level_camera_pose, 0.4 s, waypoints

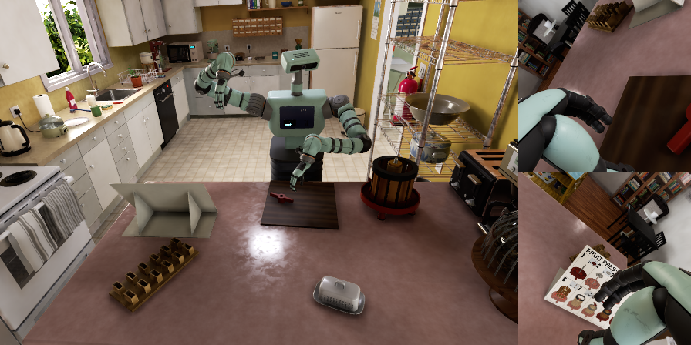R -189 421 1374, 0 100 0, -38 0 -93, 34, tips 13 16 104, 20 62 105, 5 63 105. L 135 749 1167, 0 100 0, 63 0 77, 47, tips 13 -9 104, 20 -69 105, 6 -69 105. Base. Camera 879, -3 50 87, 100 5 0
R453605593500600500462500407034t500500500i500500500m500500500 L534687542500600500563500577047t500500500i500500500m500500500 B500500500

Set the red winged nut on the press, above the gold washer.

R452605593500600500462500407034m501500500 L517690546501600500562499578048i500501500
